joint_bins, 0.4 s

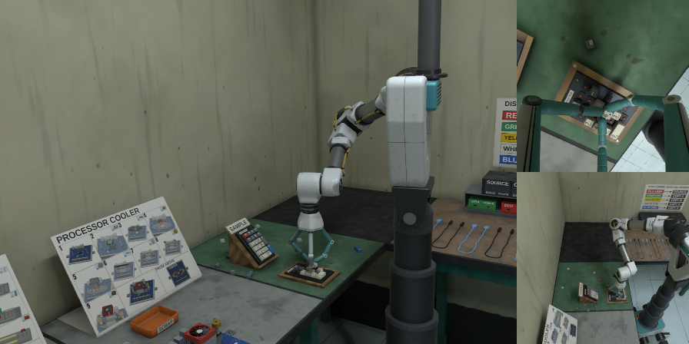R joints 66 44 -119 128 45 -69 -71, 334 -122 19, 0 0 -100, -98 20 0, 10, tips 0 -5 167, 13 5 168, -14 7 168. Torso joints 505. Base. Camera -156 1266 724, 42 -88 -24, -91 -42 -6

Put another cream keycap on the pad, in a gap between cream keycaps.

127 128 129 127 127 128 131 0 128 128 128 128 128 128 128 128 128 128 128 128 128
